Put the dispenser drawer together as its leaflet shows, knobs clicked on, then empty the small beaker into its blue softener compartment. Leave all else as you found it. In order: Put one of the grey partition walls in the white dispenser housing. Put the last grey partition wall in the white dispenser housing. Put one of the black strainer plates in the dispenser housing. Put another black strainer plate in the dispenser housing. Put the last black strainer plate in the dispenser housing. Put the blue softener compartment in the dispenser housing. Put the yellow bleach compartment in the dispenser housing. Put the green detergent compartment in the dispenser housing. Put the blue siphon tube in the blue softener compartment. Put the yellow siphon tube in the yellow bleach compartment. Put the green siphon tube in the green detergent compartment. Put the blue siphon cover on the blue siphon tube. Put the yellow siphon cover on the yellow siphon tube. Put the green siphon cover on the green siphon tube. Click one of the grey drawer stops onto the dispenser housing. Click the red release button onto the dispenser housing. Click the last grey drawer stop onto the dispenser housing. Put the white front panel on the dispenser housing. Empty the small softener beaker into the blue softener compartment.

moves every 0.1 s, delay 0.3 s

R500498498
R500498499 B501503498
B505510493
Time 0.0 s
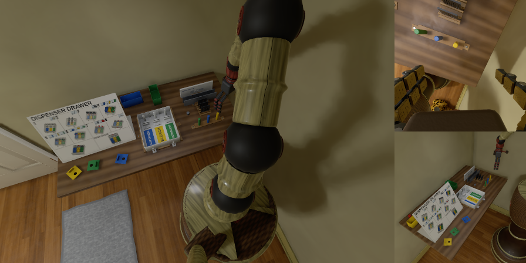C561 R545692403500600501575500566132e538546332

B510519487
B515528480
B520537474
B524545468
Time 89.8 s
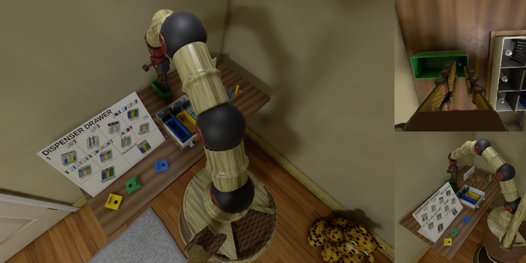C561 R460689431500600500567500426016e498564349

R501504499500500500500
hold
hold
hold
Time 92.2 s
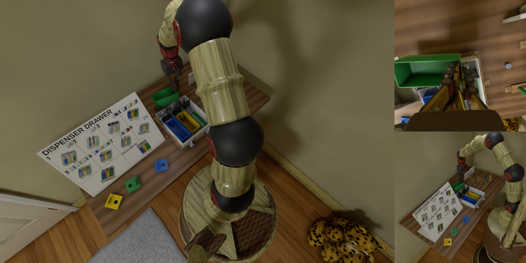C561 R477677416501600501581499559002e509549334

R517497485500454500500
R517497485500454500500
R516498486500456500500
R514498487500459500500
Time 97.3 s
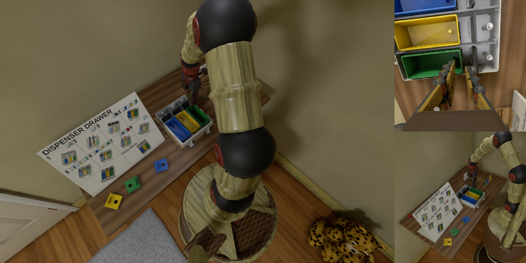C561 R499687404499600501441499581024e519546330

R560490524499539499500
R560493524499539499500
R558495524500537499500
R550498520500532499500
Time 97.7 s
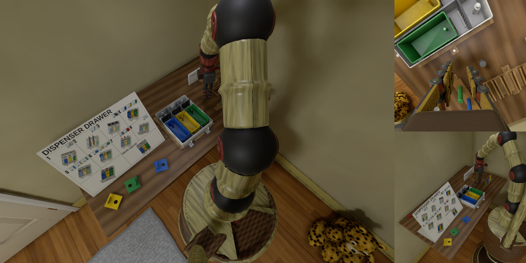C561 R519683413499600501483499599028e527546332

R540498516500526498500
R528498510500519498500
R518498506501512499500
R508499502501506499500
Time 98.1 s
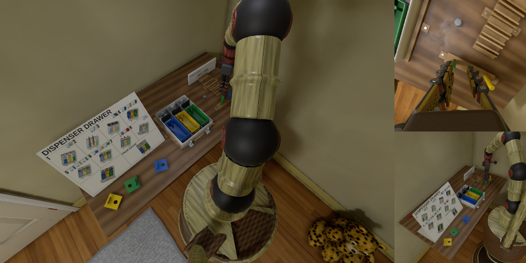C561 R543681423499600500536501593028e537550339

hold
hold
R500498499
hold
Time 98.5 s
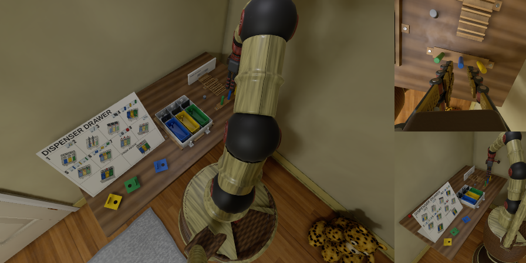C561 R552681427500600500554500584028e540552341

R501503499
R501510498
R501518498
R501521498
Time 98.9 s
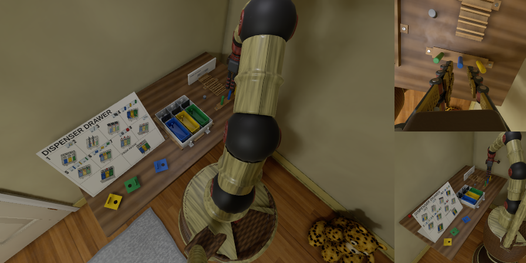C561 R552681427500600500554500584028e540552341

R501518498
R501512498500500500472
R500506498
R500503498
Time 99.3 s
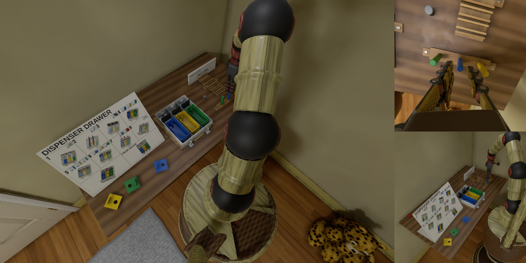C561 R552688427500600500554500584028e541555345

hold
hold
hold
hold
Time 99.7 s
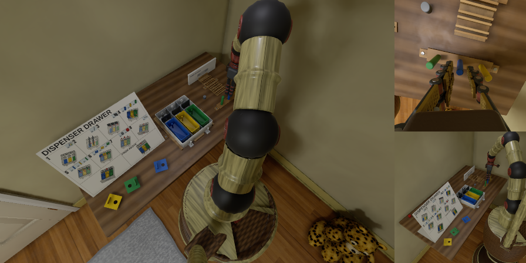C561 R553693427500600500554500584028e541557346

hold
hold
hold
R500490499
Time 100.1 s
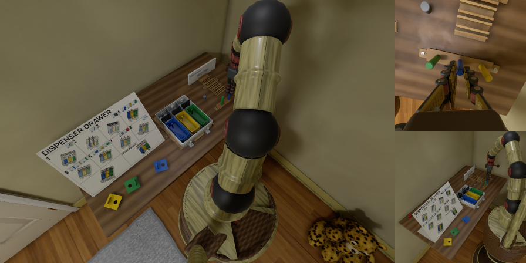C561 R553693427500600500554500584014e541557346

R500481499
R500469499
R499461498
R497460497
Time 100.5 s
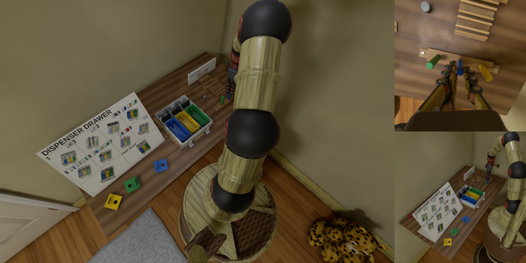C561 R553692427500600500554500584013e541557346

R493466494500501501500
R485477488501502502500
R477485483501502502500
R466493475501503502500
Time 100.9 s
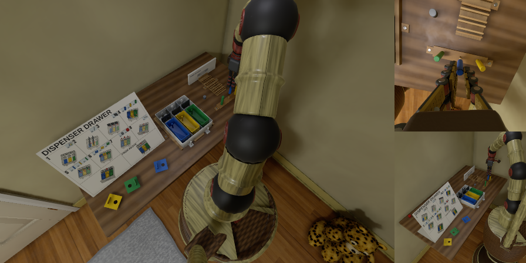C561 R552678427500600500554499584013e540550340

R458496469502504503500
R451498464502504504500
R448498462503505504500
R447499461503505505500
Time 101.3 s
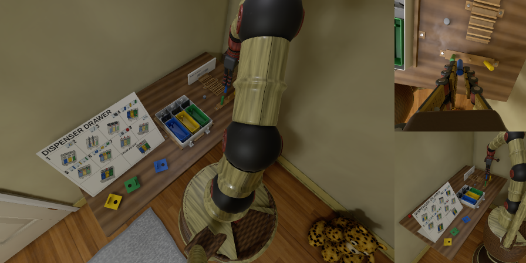C561 R543671420498600502557499582013e536544331

R447501461502505505500
R447501461502505505500
R447502461502505505500
R446502461503505505500
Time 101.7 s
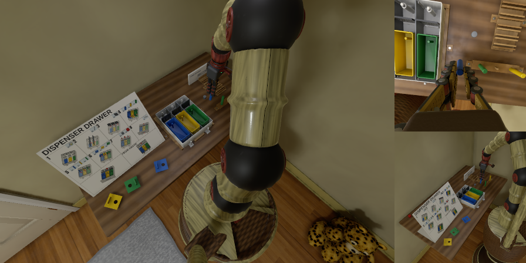C561 R522671405493600507562498578013e530538317

R447503462503505504500
R450503464503505504500
R455503467502504504500
R464502473502503504500
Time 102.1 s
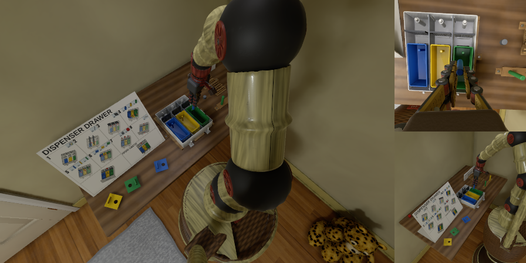C561 R499673389488599512568499573013e525535305

R473502481501503503500
R484503488
R492504494500500502500
R497503498
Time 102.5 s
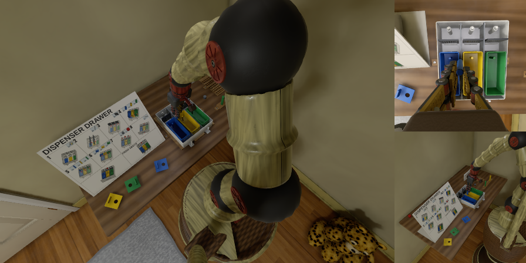C561 R480674376486597517573499568013e522534297

hold
hold
hold
hold
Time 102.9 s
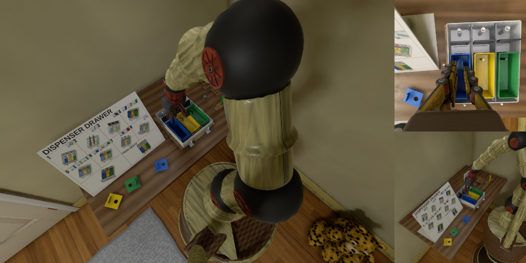C561 R475676372483597518574500567013e521534296

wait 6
R502499500
hold
hold
hold
R501504499
R501509499
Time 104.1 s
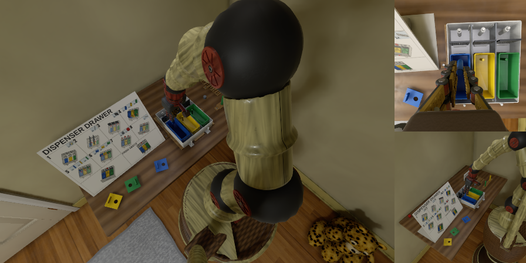C561 R475676373483597518574500568013e521534296

R501512500500501500500
R501511500
R501509499
R501505499500500500500
R501502499
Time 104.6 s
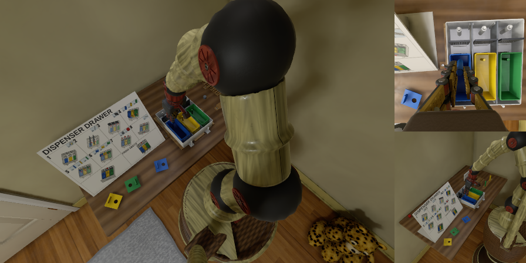C561 R475680373484597518574500567013e520535299

R501501500
R500501501
R499501501
R499502501
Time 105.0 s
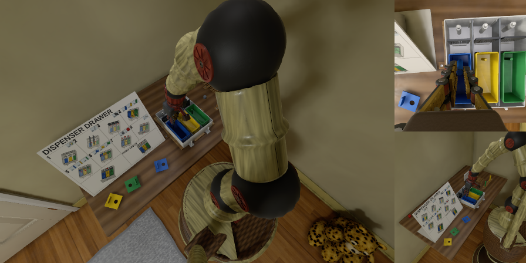C561 R475683372484597518574500567013e519536301

R499502502
R499501502
R499499501499500500500
R498499502496500497500
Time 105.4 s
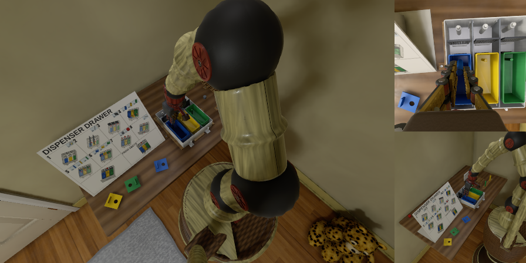C561 R475684373484597518574500567013e518537302

R498499503494500495500
R499499503495500495500
hold
R501498499
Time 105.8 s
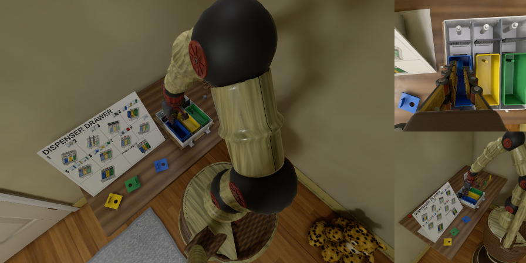C561 R474684374486598515574501567013e516537304

hold
hold
hold
R499501502497500497500
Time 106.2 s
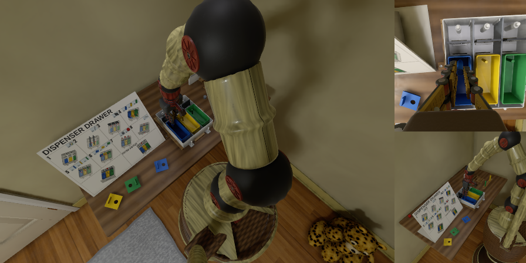C561 R474685374490599511574500567013e515538307

R497502504493500494500
R496504505491500493500
R497506504493500494500
R499509502496500496500
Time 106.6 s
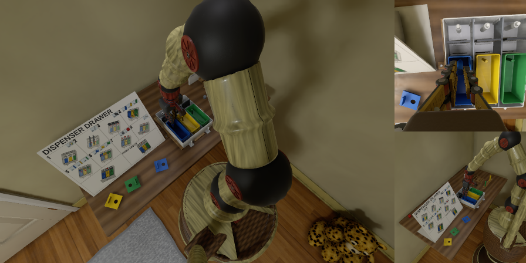C561 R473685375491599509574500567013e514538308

R500510500
R501509499
R501507499500500500500
R501504499
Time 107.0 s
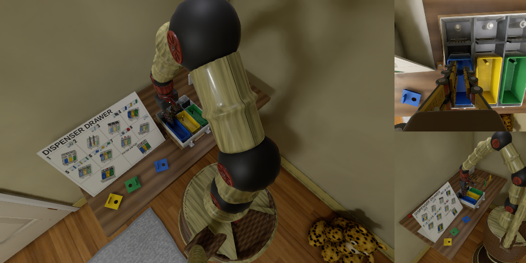C561 R472688376501600499574500567013e508542316

R500502500
hold
hold
hold
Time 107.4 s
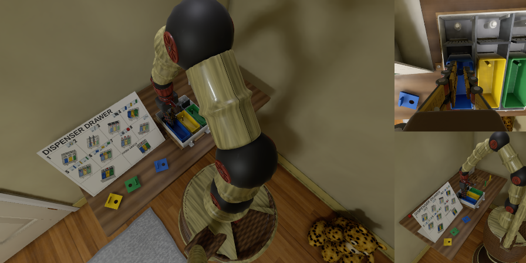C561 R472692376501600498574500567013e507544319

R501500499500500500512
hold
hold
hold
hold
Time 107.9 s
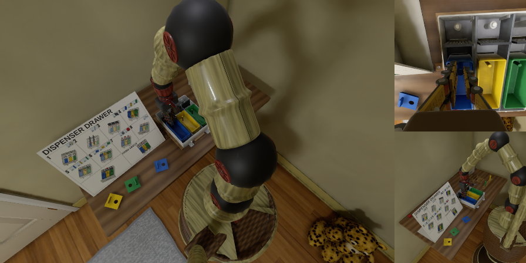C561 R472692377501600499574500567013e506544319

R501497499
R501490500
R502482500500500500503
R505479502
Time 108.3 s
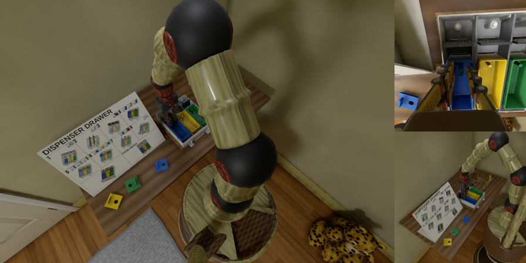C561 R472692376501600498574500567025e507544319

R510481505
R519488512
R529494519
R541497527
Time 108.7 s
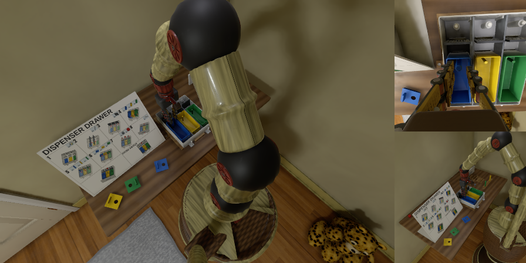C561 R473686377501600499574500567027e509541316

R550497532
R556497535501500500500
R558497537
R558497537
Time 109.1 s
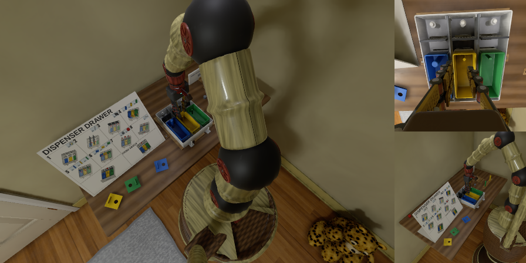C561 R487683387501600498574501567028e514541318

R558497538
R559497537501499499500
R559496537
R558496537501500500500
